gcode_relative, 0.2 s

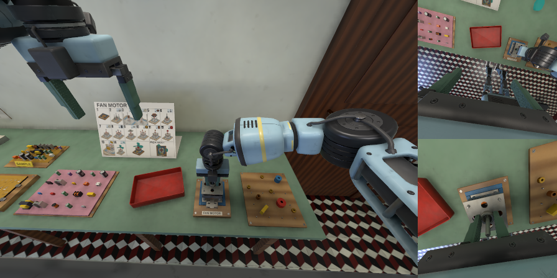R 441 -2 108, 0 -1 -100, 0 -100 1, 27. L 377 212 463, 0 0 -100, 0 -100 0, 110. Base. Head 2 42. Camera 145 3 608, 74 3 -67, 3 -100 0

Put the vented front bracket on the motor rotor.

T1 G91 G1 X0.0 Y-0.1 Z0.6 A0.3 B-0.1 C0.0 S37.1
